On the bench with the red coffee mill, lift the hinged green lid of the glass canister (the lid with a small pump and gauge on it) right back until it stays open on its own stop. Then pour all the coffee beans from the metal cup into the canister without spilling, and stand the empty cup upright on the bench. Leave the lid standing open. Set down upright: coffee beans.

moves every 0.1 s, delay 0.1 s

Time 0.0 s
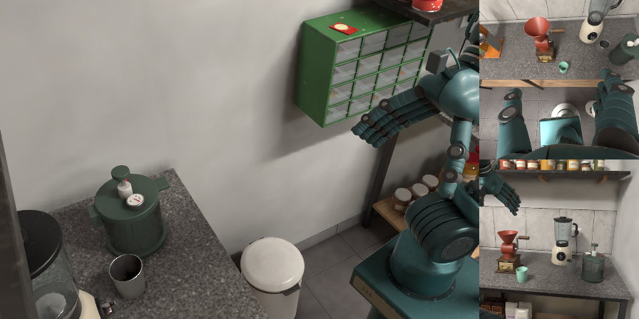C541 R564601370444574463449505586126t500424645i535574647m512574647r488574647l465574647

hold
Rt500497499i500503499m500503499r500503499l500503499
Rt500490494i500510495m500510495r500510495l500510495
Rt500481487i500520489m500520489r500520489l500520489
Rt500477482i500522486m500522486r500522486l500522486
Rt500479483i500520486m500520486r500520486l500520486
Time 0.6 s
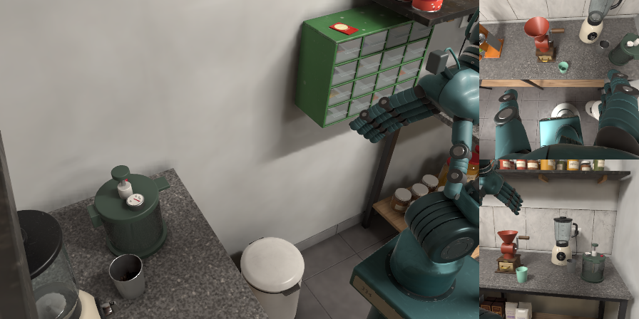C541 R564601370444574463449505586126t500415639i535587640m512587640r488587640l465587640

hold
hold
hold
R499501500t500499500
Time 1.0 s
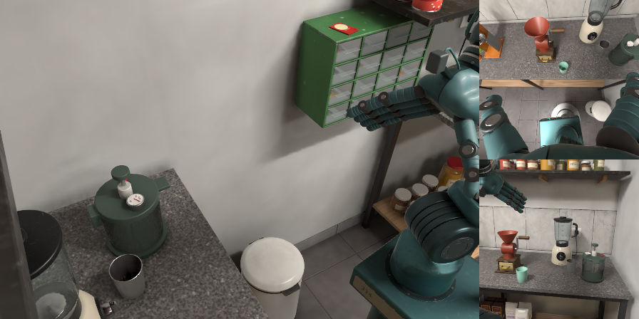C541 R564601370444574463449504586126t500399626i535602629m512602629r488602629l465602629

R492506502502499500500t500504504i500496502m500496502r500496502l500496502
R484512504504497501500t500509508i500492505m500492505r500492505l500492505
R473519506507496501500t500512510i500489507m500489507r500489507l500489507
R466525507510495501500t500513510i500488507m500488507r500488507l500488507
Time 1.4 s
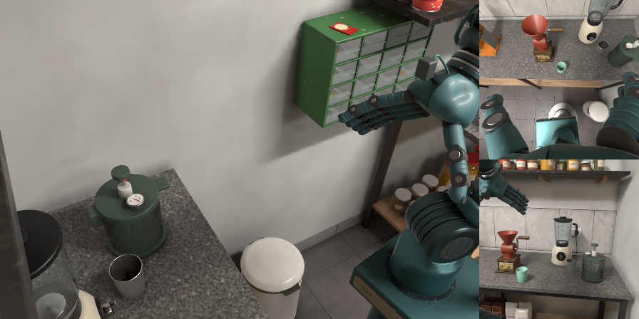C541 R560604371444575464446501584126t500402629i535597632m512597632r488597632l465597632

R460531508512495501500t500514509i500489507m500489507r500489507l500489507
R458533510513496501500t500514509i500490506m500490506r500490506l500490506
R457533511514498501500t500512508i500490507m500490507r500490507l500490507
R456534510516498502500t500509506i500490507m500490507r500490507l500490507
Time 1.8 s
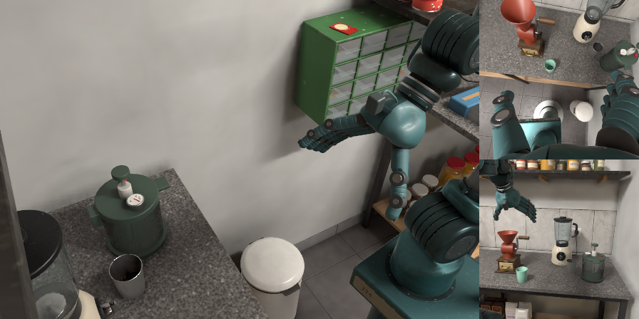C541 R544616374446580472441488580126t500415639i535584640m512584640r488584640l465584640

R457534511517498502500t500509504i500489505m500489505r500489505l500489505
R457533512518498503500t500511503i500489503m500489503r500489503l500489503
R457532515519497503500t500510501i500488501m500488501r500488501l500488501
R458531517519497504500t500505500i500490500m500490500r500490500l500490500
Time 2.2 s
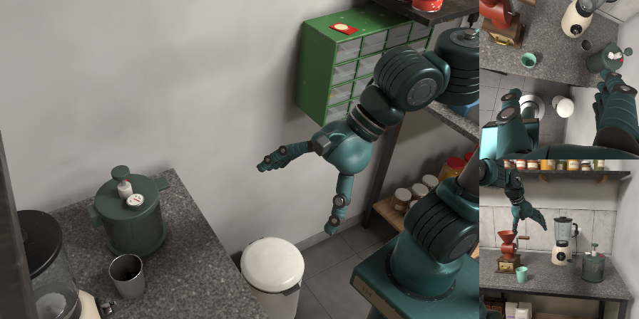C541 R526630379445583489439468572126t500426644i535571646m512571646r488571646l465571646

R458529521518496504500t500499500i500490500m500490500r500490500l500490500
R458528524518495504500i500490500m500490500r500490500l500490500
R459526527516494504500t500501500i500489500m500489500r500489500l500489500
R460526529515493504500t500506500i500489500m500489500r500489500l500489500
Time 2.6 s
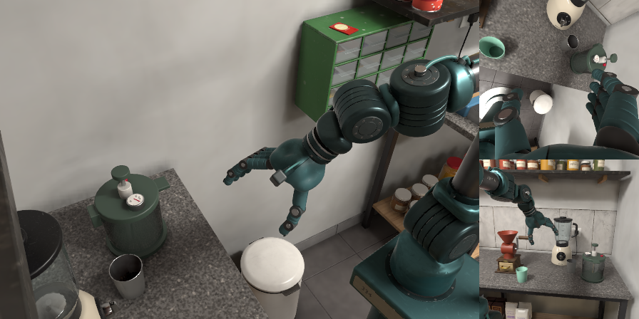C541 R509641388441581506436449558113t500427644i535558646m512558646r488558646l465558646

R462525533513492504500t500510500i500489500m500489500r500489500l500489500
R463525534512491503500t500512500i500488500m500488500r500488500l500488500
R465525536510490502500t500512500i500488500m500488500r500488500l500488500
R466525537508489502500t500513500i500488500m500488500r500488500l500488500
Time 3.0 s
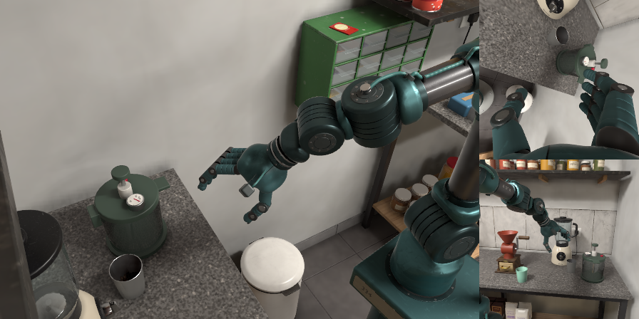C541 R494651400437576512433438540090t500436645i535544646m512544646r488544646l465544646

R468525539506488503500t500513500i500488500m500488500r500488500l500488500
R469525540505488503500t500514500i500495500m500495500r500495500l500495500
R470525541505488504500t500514500i500495500m500495500r500495500l500495500
R471524542504487505500t500514499
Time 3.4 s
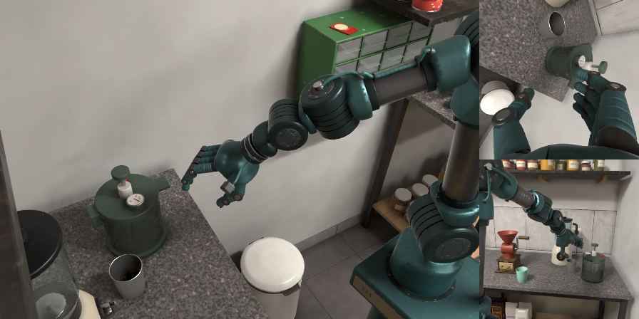C541 R482660414433574509430433525068t500447645i535533647m512533647r488533647l465533647

R472523543504487506500t500512499
R472523543504487507500t500511500
R473522541504487507500t500502500i500499500m500499500r500499500l500499500
R475520538504488507500t500511498i500495499m500495499r500495499l500495499
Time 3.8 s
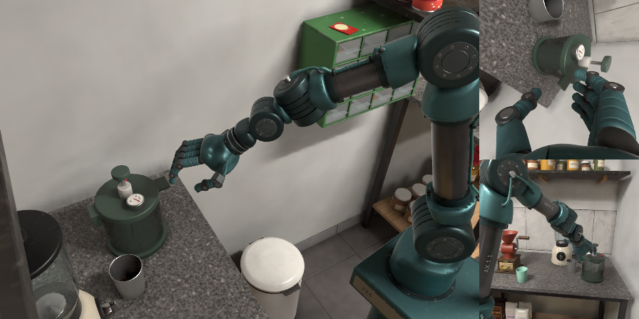C541 R469671433426568500432426506052t500461644i535531647m512531647r488531647l465531647

R480516530503491506500t500502500i500499500m500499500r500499500l500499500
R486513521502493505500t500505500i500501500m500501500r500501500l500501500
R492507511
R497503504501499501500
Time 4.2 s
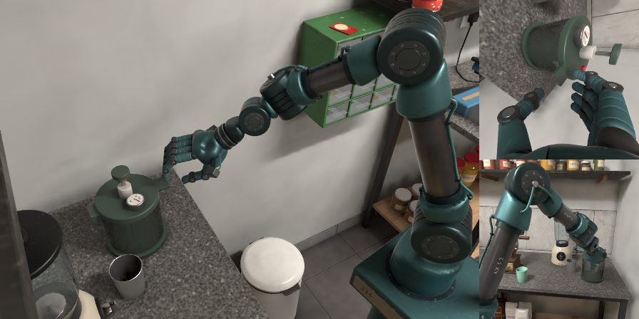C541 R462677444422562493438422495046t500465644i535530646m512530646r488530646l465530646

hold
hold
R500500500
R496503498
R489509495
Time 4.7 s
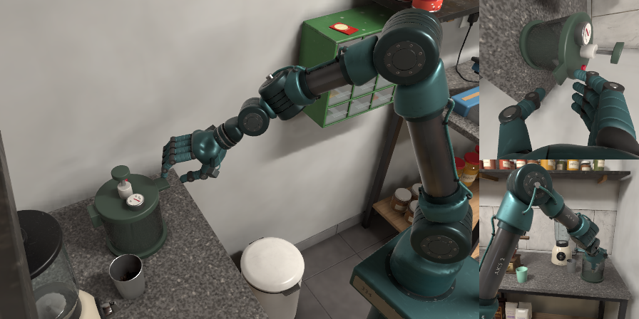C541 R461677444422562493438421494046t500467644i535531646m512531646r488531646l465531646

R482513491
R477512488
R477508488
R482504490
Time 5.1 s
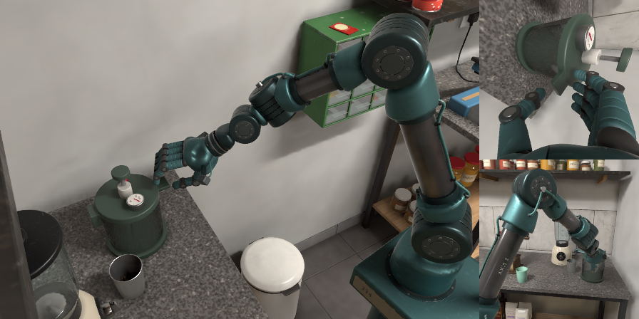C541 R455681441422562493438422494046t500467644i535531646m512531646r488531646l465531646

R488499493
R493494496
R496490499
R499486500
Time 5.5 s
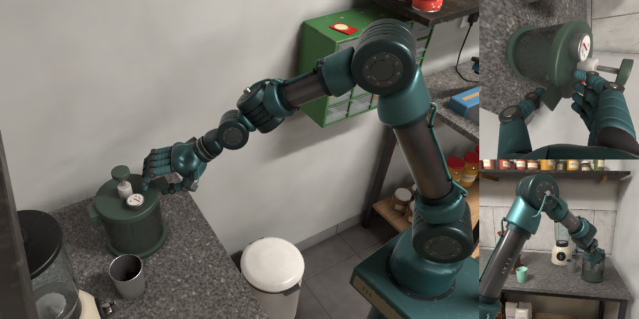C541 R449681438422562493438422494046t500467644i535531646m512531646r488531646l465531646

R499479499500498500500
R497469498500495499500
R495461497500493498500
R491455495500492498500
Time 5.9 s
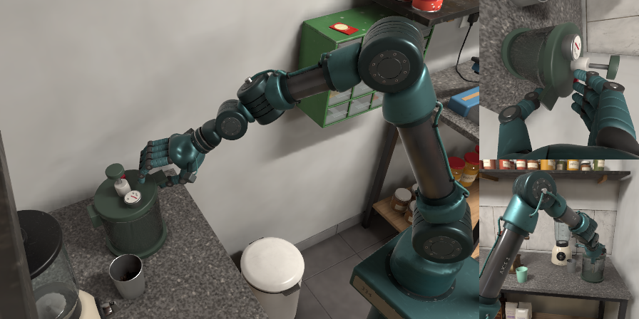C541 R449675438422562492438422493046t500466644i535531646m512531646r488531646l465531646

R487453492500491498500t500502500
R483453490500491498500
R480458489501492498500
R479463488501492498500
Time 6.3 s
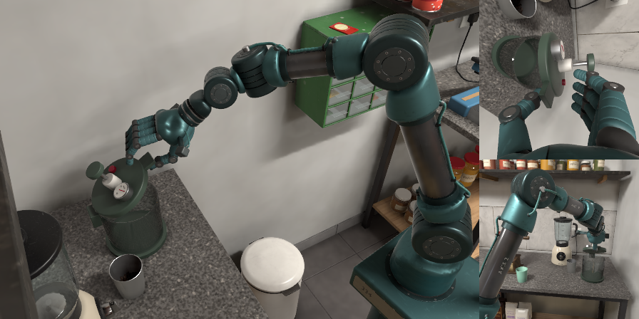C541 R445657435425564483437423486047t500466644i535531646m512531646r488531646l465531646

R480469488500493498500t500503500
R482476489500495499500
R486484491500496499500
R492492495t500504499
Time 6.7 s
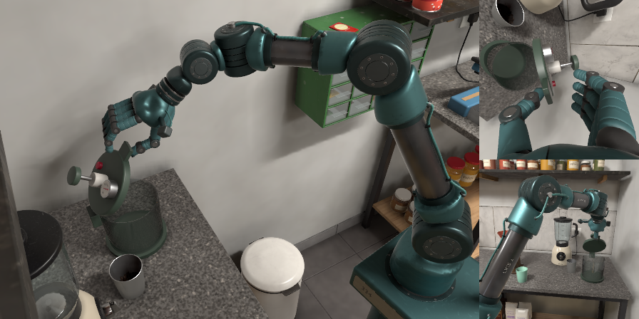C541 R436642429430567476437426478047t500466645i535531646m512531646r488531646l465531646

hold
hold
hold
R511500507500499500500t500499499i500503500m500503500r500503500l500503500
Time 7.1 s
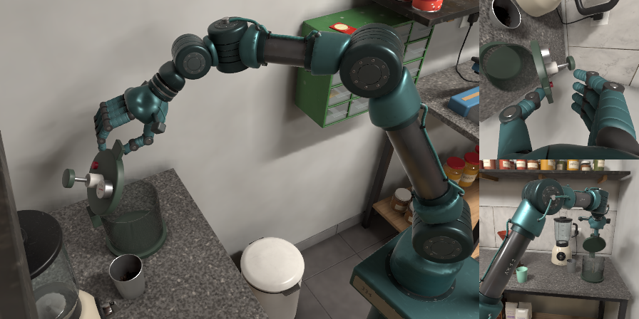C541 R434640428431567474437426477046t500467644i535531646m512531646r488531646l465531646

R524501514501497499500t500495500i500507500m500507500r500507500l500507500
R534508520501496498500t500489500i500510500m500510500r500510500l500510500
R535519519501494497500t500487500i500512500m500512500r500512500l500512500
R527533514501493497500t500487500i500511500m500511500r500511500l500511500
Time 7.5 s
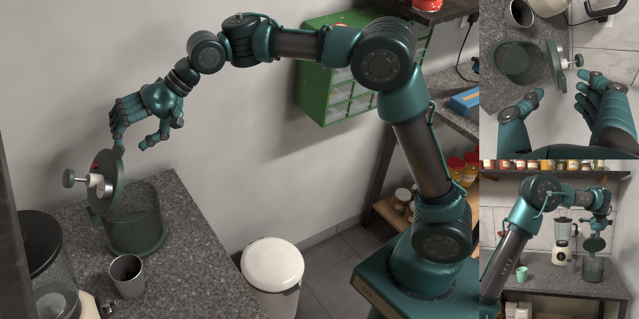C541 R444642434433569472437427474057t500462644i535538646m512538646r488538646l465538646

R514542506501493496500i500507500m500507500r500507500l500507500
R497548498501494496500
R486546492502494497500t500496500
R480541488502495498500
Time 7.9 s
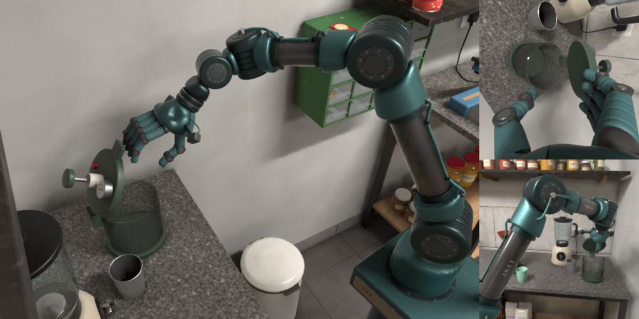C541 R448659435438572467437430467075t500453644i535546646m512546646r488546646l465546646

R479533488501496498500
R481526489
R484521491
R487516492
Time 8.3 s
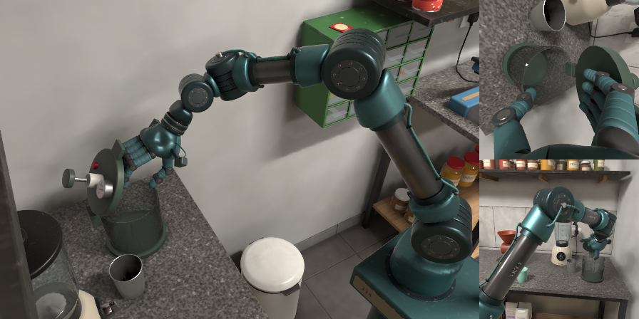C541 R440672431442574466437432463077t500451644i535546646m512546646r488546646l465546646

R489513493t500499500i500501500m500501500r500501500l500501500
R492507495t500495500i500505500m500505500r500505500l500505500
R494501497501500499500t500492500i500510500m500510500r500510500l500510500
R495498498t500489500i500515500m500515500r500515500l500515500
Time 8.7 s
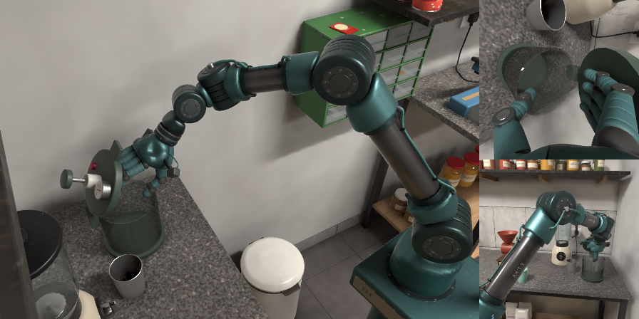C541 R436676428442574466437432463080t500450644i535548647m512548647r488548647l465548647

R495497497501500498500t500487500i500517499m500517499r500517499l500518499
R496498497t500485500i500518498m500519498r500519498l500520498
R496498497501500498500t500480498i500519497m500519497r500519497l500519497
R496497498t500478496i500518497m500518496r500518496l500519496
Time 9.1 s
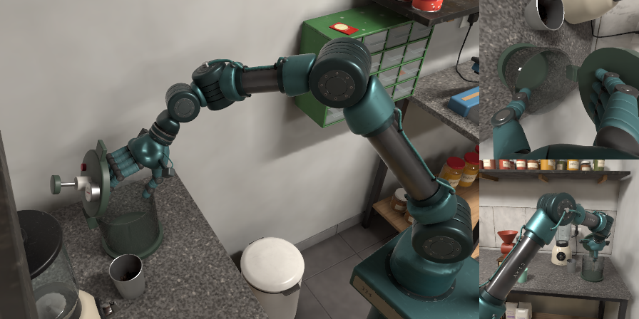C541 R434675427443575467435434462109t500440645i535567646m512567646r488567646l465567647

R496497498501500499500t500481496m500516495r500518494l500517494
R495498498501500499500t500483494i500510496m500512495r500512495l500516492
R495499497501500498500t500486493i500509494m500504497r500506496l500515490
R493499496t500485492i500505495m500503497r500507494l500515489
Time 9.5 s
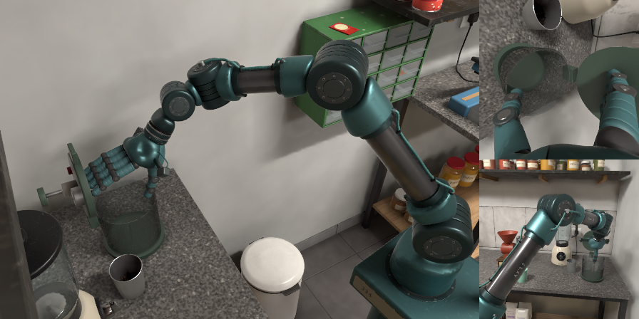C541 R432674426445577468434436461126t500426644i535584643m512586641r488586641l465586641

R493500495501500499500t500481488i500505495m500504496r500505495l500516487
R493501495501500499500t500482488r500504496
R493501496501500498500t500485490m500503497r500501499
Rl500502497
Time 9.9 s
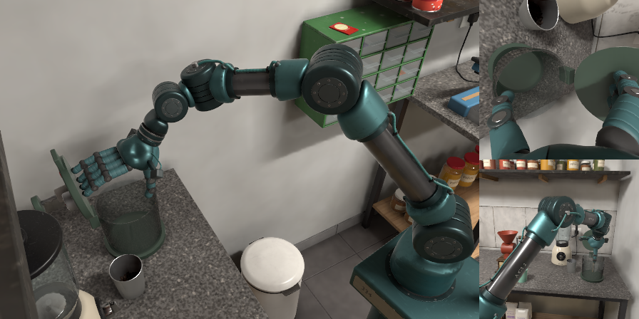C541 R430674424446578469433438460126t500413636i535589637m512589638r488590636l465600630

Rt500496498i500498500m500499500r500497501l500502498
Rt500507505i500495503m500495503r500494503l500497503
R500502500t500519510i500491505m500491505r500490505l500494505
Rt500523511i500490505m500490505r500490505l500491506
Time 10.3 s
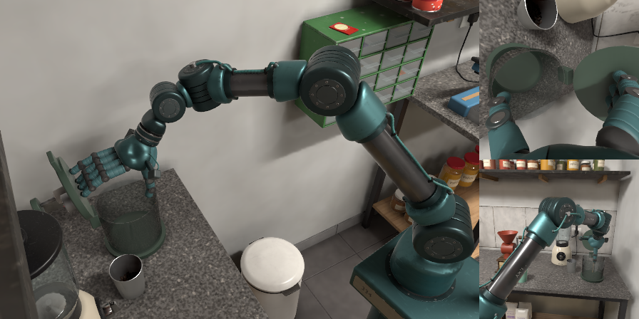C541 R429674424446578469432438460126t500411635i535587638m512587638r488587638l465599631

R501493499t500525510i500488506m500487506r500489505l500490507
R503479499t500523508i500488506m500487506r500490505l500490506
R509470498498503499500t500520506i500489505m500488506r500491505l500491505
R518474496495509498500t500533506i500476505m500476505r500477506l500475511
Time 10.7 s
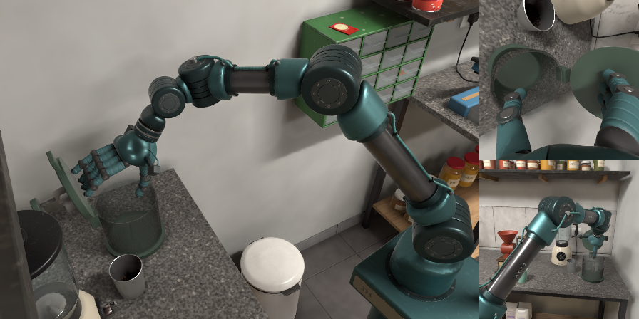C541 R430669424447579469432438460120t500436646i535573645m512573645r488574644l465588639

R524482491492514498500t500493498i500495501m500495501r500492502l500495503
R526489488490517498500t500490496i500497499m500497499r500493500l500497502
R526493487489517497500t500489494i500500498m500500498r500497498l500500501
R524496486489517497500t500498496i500494499m500493499r500493499l500494502
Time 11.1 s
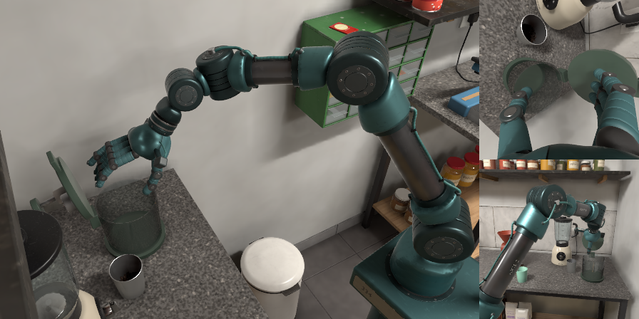C541 R439662420443577471424437482104t500440648i535563647m512562647r488562647l465578644

R516499490493512498500t500504497i500496499m500497499r500496499l500490502
R507500495497506499500t500500499i500496500m500496500r500497500l500490501
Rt500500499i500497500m500498500l500490500
R500500500l500490500
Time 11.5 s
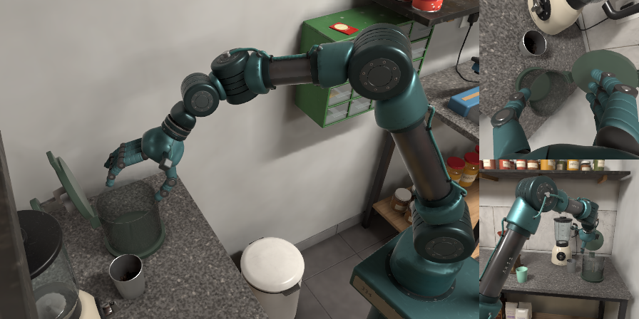C541 R444662417441576472422438499098t500440645i535557647m512557647r488556646l465567647

R500500500500500500500t500501500r500499500l500490500
Rt500503500l500495500
Ri500498500m500498500r500498500l500499500
R502501496498503500500t500517501i500492501m500492501r500493501l500495501
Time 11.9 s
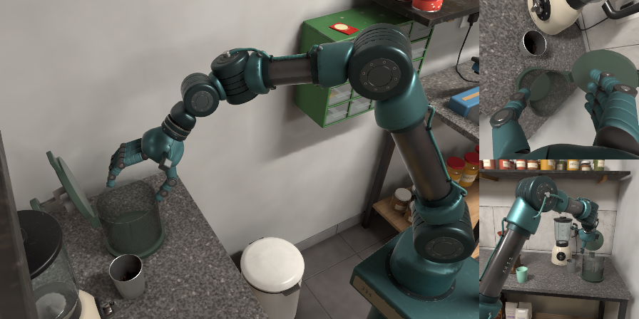C541 R444662417441576472422438499096t500441645i535555647m512555647r488555646l465557647

R505502487494508499500t500501500i500499500m500499500r500500501l500498500
R509503479491513498500t500506500i500498500m500498500r500498500l500496500
R511505477489516498500t500496499i500504499m500504499r500503499l500500499
R511507479489517498500
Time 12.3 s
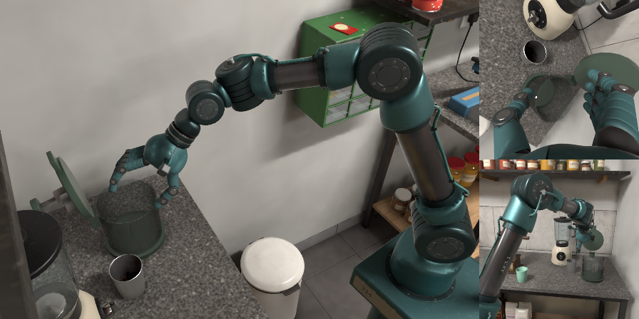C541 R447663412439574473421440514087t500447645i535552647m512552647r488552647l465554647

R511509482489517498500
R511510483488517498500i500501500m500501500r500501500l500501500
R511512484488517499500
R509512486488516499500
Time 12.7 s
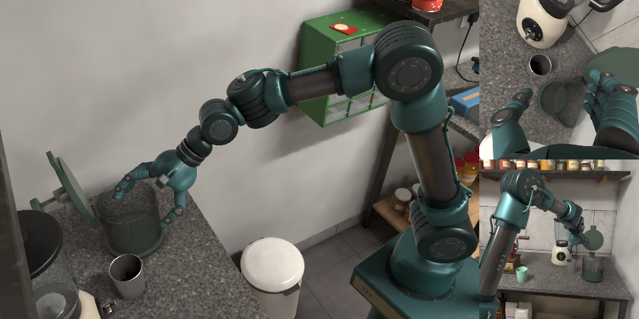C541 R451666404434572476427447542092t500444644i535555646m512555646r488554646l465555646

R509513486488516499500
R509514488488516499500
R508515488488516499500
R507516489487516499500
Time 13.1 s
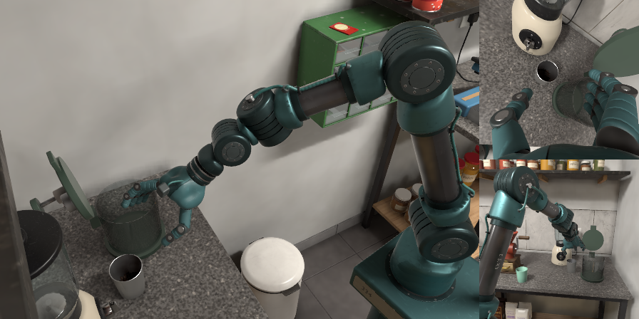C541 R455672399430569480438457566092t500444644i535555646m512555646r488555646l465555646

R506517489487516499500
R505518490487516500500
R503519491487516500500
R502521492487516500500
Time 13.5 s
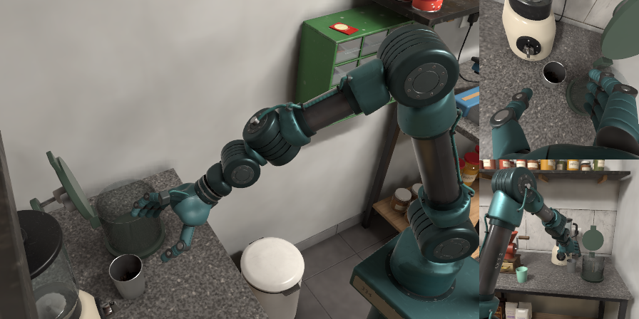C541 R457679395427566483455472585092t500444644i535555646m512555646r488555646l465555646

R500522493487515500500
R498523493487515500500
R495524494487515500500
R492522494488514501500
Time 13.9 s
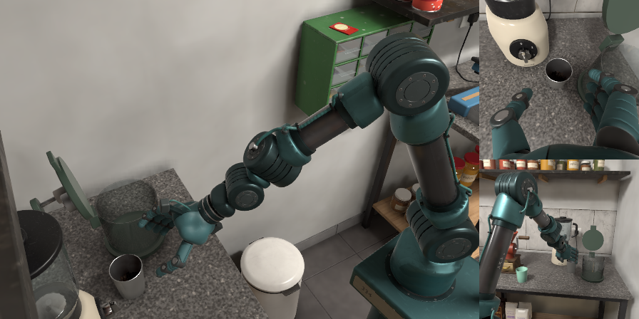C541 R456688392424564488475489596092t500444644i535555646m512555646r488555646l465555646

R490521496491511501500
R491515498494506501500
R495508499
R499502500499501500500
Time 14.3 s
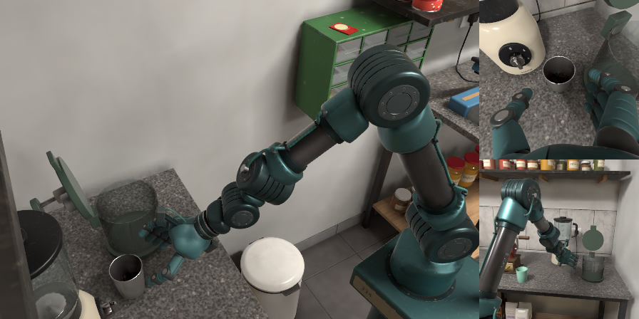C541 R453695391422561490488500599092t500444644i535555646m512555646r488555646l465555646

hold
hold
R492507500
R483514499
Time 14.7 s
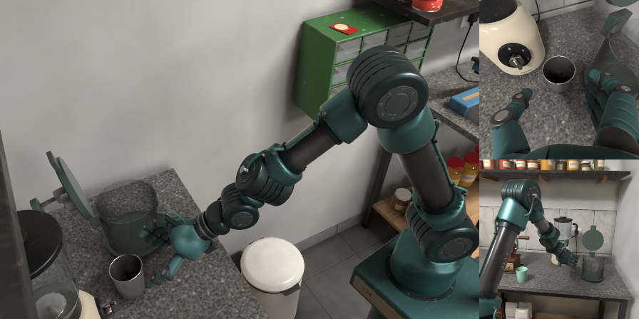C541 R453695390422561490488501599092t500444644i535555646m512555646r488555646l465555646

R477520498
R476520497t500502500i500498500m500498500r500498500l500497500
R478519498t500506500i500494500m500494500r500494500l500494500
R481516498t500509500i500491500m500491500r500491500l500491500
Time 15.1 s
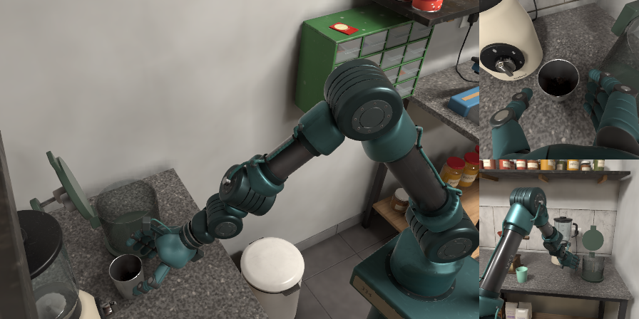C541 R444703390422562490488500599091t500444644i535554646m512554646r488554646l465554646

R485513499t500511500i500489500m500489500r500489500l500489500
R489510499i500488500m500489500r500489500l500488500
Ri500488500m500488500r500488500l500488500
R499501500t500506500i500490500m500490500r500490500l500494500
